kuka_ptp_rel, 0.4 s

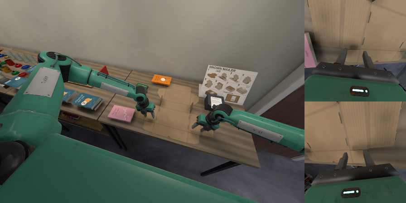R joints 68 47 -95 107 -105 61 -119, 513 -163 64, 0 26 -97, 0 -97 -26, 49. L joints 87 41 -121 107 83 -46 66, 516 159 63, 1 -25 -97, 0 -97 25, 50. Torso joints 775. Base. Camera 129 22 711, 61 18 -77, 29 -96 0

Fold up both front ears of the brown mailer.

R: PTP_REL {A1 -2.50, A2 -1.63, A3 -4.69, A4 1.79, A5 -10.11, A6 3.87, A7 7.46}
L: PTP_REL {A1 -4.31, A2 -2.12, A3 -2.14, A4 1.81, A5 -12.25, A6 -5.38, A7 10.76}
